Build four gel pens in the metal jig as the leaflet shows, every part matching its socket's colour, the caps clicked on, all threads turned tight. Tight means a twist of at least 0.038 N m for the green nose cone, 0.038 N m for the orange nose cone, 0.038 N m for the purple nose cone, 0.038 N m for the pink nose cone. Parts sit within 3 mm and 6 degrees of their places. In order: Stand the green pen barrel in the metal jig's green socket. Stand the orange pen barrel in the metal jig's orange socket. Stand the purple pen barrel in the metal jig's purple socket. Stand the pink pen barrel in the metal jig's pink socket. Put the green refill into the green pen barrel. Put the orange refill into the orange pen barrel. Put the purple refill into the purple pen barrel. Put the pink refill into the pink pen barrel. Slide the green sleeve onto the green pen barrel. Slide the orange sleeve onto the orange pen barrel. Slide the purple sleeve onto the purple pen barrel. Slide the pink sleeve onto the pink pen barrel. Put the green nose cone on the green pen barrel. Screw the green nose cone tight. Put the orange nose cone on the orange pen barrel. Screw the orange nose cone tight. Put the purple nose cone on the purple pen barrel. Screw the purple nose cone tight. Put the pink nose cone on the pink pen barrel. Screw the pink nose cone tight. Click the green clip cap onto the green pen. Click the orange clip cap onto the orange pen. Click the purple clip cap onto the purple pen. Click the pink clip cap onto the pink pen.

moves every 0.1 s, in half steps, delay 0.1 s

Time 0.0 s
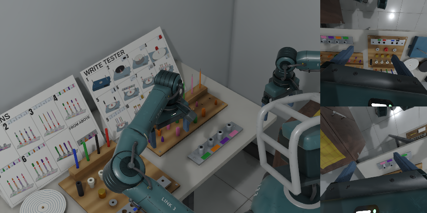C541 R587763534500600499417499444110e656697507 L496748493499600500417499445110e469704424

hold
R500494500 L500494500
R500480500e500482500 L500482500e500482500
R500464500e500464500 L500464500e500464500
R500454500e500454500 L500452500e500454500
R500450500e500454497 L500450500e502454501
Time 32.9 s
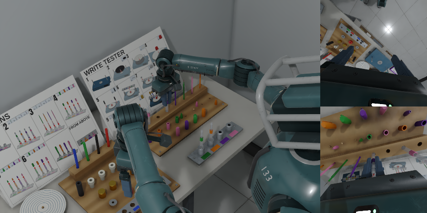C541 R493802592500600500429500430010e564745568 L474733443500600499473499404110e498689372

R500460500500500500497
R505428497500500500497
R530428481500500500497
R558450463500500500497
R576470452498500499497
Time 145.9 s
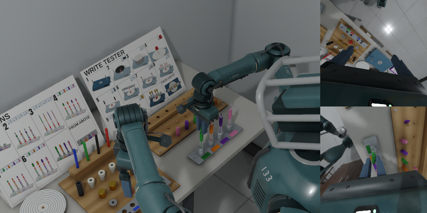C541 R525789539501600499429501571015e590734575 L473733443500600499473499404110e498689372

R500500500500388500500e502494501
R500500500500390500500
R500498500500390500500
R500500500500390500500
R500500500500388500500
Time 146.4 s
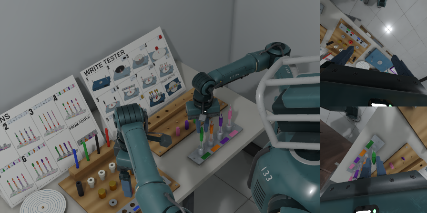C541 R525788539500600499403500475015e590733575 L474733443500600499473499404110e498689373

R500500500500390500500
R500500500500388500500
R500500500500390500500
R500500500501390498500e494494500
R500500500501388498500
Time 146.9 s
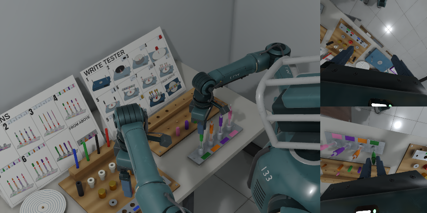C541 R525788539500600499472499404015e591734575 L474733443500600499473499404110e498689372

R500500500500396500492
R500502500500436500500
R500500500500476500500
hold
R500500500500508500496
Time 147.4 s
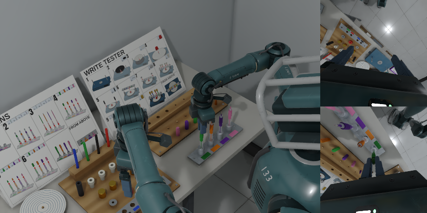C541 R525788539501600499532499405010e590733575 L474733443500600499473499404110e498689373

R500500500500548500500
R500500500500588500500
R500500500500606500504
R500500500500610500500
R500500500500612500500
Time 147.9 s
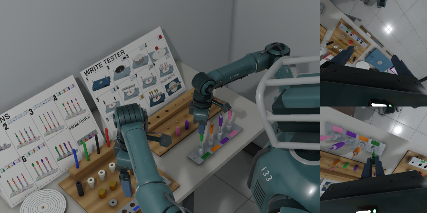C541 R525788539501600499468499405010e590734575 L473733443500600499473499404110e498689373

R500500500500612500500e502496501
R500500500500610500500
R500500500500610500500
R500500500500610500500
R500500500500610500500
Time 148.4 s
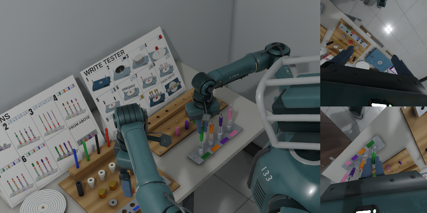C541 R525789539501600499402500480010e590734575 L473733443500600499473499404110e498689373

R500500500500612500500
R500500500500612500500e502496501
R502500501500610500500
R502500501500610500500
R500502500500610500500
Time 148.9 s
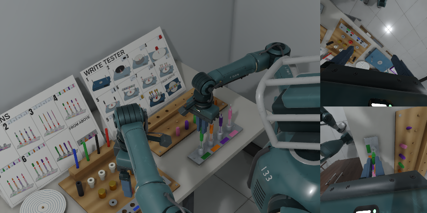C541 R525789539500600499432501574010e590733575 L473733443500600499473499404110e498689372

R500502500500612500500
R500500500500610500500
R500500500500610500500e499492502
R500500500498610499500
R500500500498610499500
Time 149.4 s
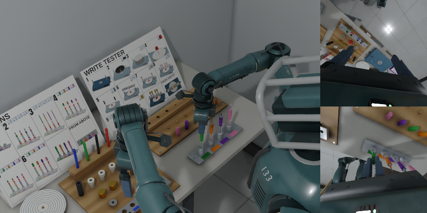C541 R525789539500600499529501596010e590733575 L473733443500600499473499404110e498689372

R501502498500612500500
R501502498500612500500
R500500500500610500500
R500500500500612500500
R500502500500610500500
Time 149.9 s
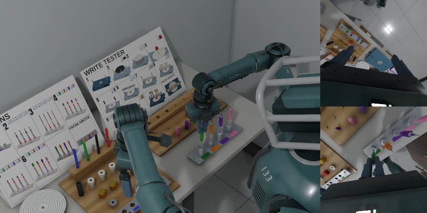C541 R525789539500600499597500524010e590734575 L473733443500600499473499404110e498689373

R500502500498610499500
R500502500498610499500
R500502500500604500500e502496501
R500500500500566500500
R500500500500524500500
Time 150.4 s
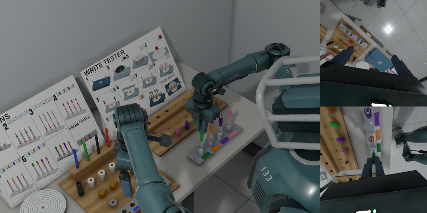C541 R525789539501600499574499433010e590734575 L474733443500600499473499404110e498689373

hold
hold
R500502500500500500510
R500502500500500500505
R500500500
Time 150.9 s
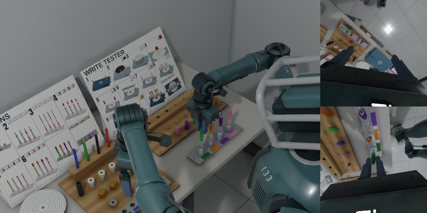C541 R525789539501600499571499430019e590734575 L474733443500600499473499404110e498689372

hold
R500498500500492500500
R500500500500454500500
R500500500500412500500
R500500500500394500500
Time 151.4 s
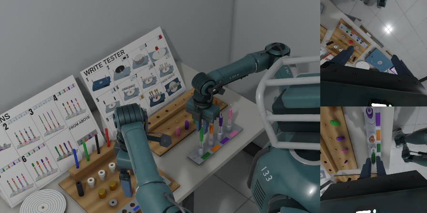C541 R525789539501600499586499448015e590734575 L473733443500600499473499404110e498689372

R500500500500390500500
R500500500500390500500
R500500500500390500500e502496501
R500500500500390500500
R500500500500390500500
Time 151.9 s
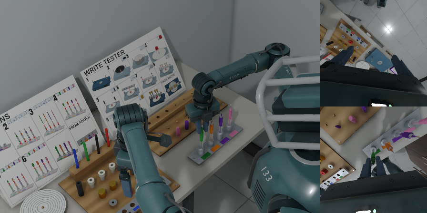C541 R525789539501600499589500546015e590734575 L473733443500600499473499404110e498689372

R500500500500390500500
R500500500500390500500
R500500500500390500500
R500500500500388500500e502496501
R500500500500390500500
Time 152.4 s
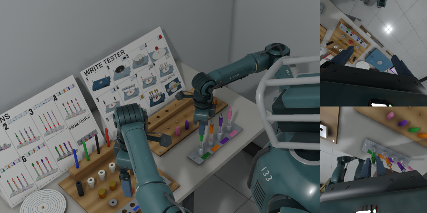C541 R525789539501600499506501600015e590734575 L473733443500600499473499404110e498689373

R500500500500388500500
R500500500500390500500
R500500500500390500500
R500500500500388500500
R500500500500388500500e502494501
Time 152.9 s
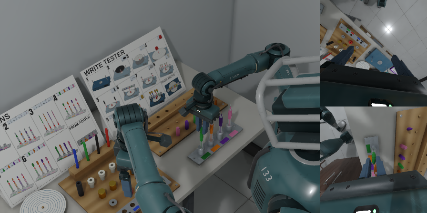C541 R525789539501600499417501556015e590734575 L473733443500600499473499404110e498689373

R500500500500390500500
R500498500500390500500
R500500500500390500500
R500500500500390500500
R500500500500390500500
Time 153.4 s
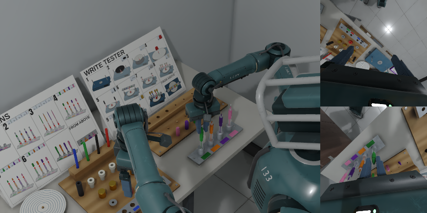C541 R525789539500600499409500458015e590733575 L474733443500600499473499404110e498689373

R500500500500390500500
R500500500500388500500e497494500
R500500500500396500492
R500500500500436500500
R500500500501476498500
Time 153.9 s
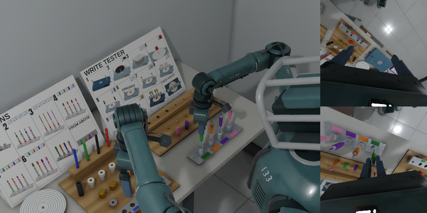C541 R525789539500600499483499401011e591733575 L473733443500600499473499404110e498689373

hold
R500500500500508500500
R500500500500548500496
R500500500500590500500
R500500500500610500500
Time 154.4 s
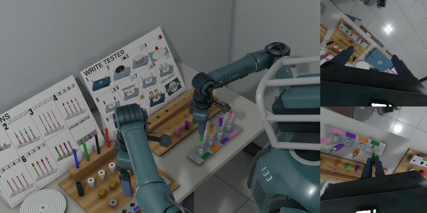C541 R525789539501600499465499406010e590733575 L474733443500600499473499404110e498689373

R500500500500614500500
R500500500500614500500
R500500500500612500500
R500500500500614500500e502494501
R500500500500614500500
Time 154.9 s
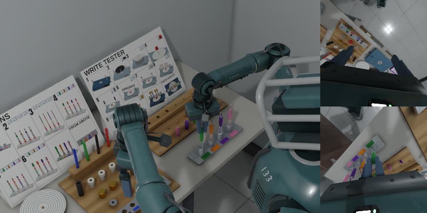C541 R525789539501600499401500485010e590734575 L473733443500600499473499404110e498689373

R500500500500614500500
R502500501500612500500
R500500500500612500500
R500500500500612500500
R500500500500614500500
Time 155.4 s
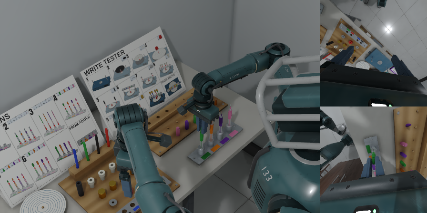C541 R525789539501600499438501579010e590734575 L474733443500600499473499404110e498689372

R500500500500614500500e497494500
R500500500500612500500
R500500500500612500500
R501500498500614500500
R501500498500614500500
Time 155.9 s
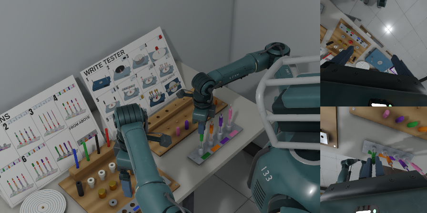C541 R525789539501600499538501592010e590733575 L473733443500600499473499404110e498689372

R500500500500612500500
R500500500500614500500
R500500500500616500500
R500500500500608500500e503494503
R500500500500568500500
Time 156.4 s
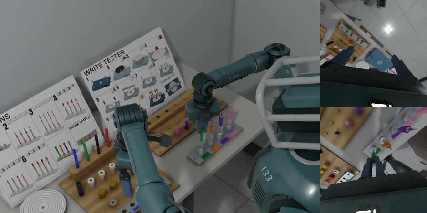C541 R525789539501600499599499513011e590734575 L473733443500600499473499404110e498689372

hold
hold
hold
R500500500500474500500
R500500500500452500500
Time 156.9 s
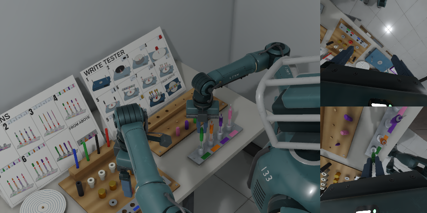C541 R525789539501600499600499495010e590733575 L473733443500600499473499404110e498689373

R500500500500464500500
R500500500500486500514
hold
hold
hold
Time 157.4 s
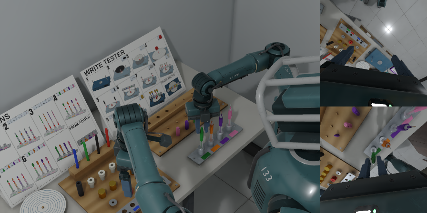C541 R525789539501600499599499517024e590733575 L474733443500600499473499404110e498689373

hold
hold
R500480500
R502460504500492500500
R507454522500454500500
R513464543501414498500
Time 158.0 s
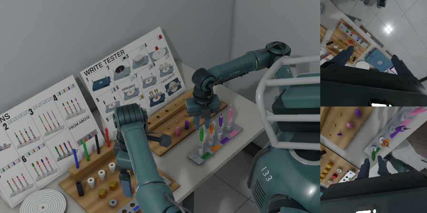C541 R525783539501600499597500524024e590733575 L473733443500600499473499404110e498689373

R517482560501396498500
R520500568501392498500
R520514571501390498500
R519520570500388500500
R519522567498390499500
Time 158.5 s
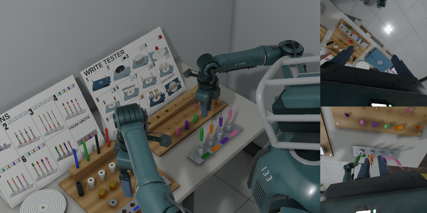C541 R530782556501600500535500594024e601731574 L474733443500600500473499404110e498689373

R519526567501388498500
R519528567501388498500
R519528567500388500500
R519530567500390500500
R517532565500390500500
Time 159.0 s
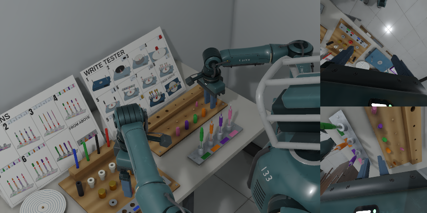C541 R535789575501600500438500578024e609731573 L473733443500600500473499404110e498689372

R517534563500390500500
R517534563500390500500
R517534563500388500500
R517536563500388500500
R516538561500388500500
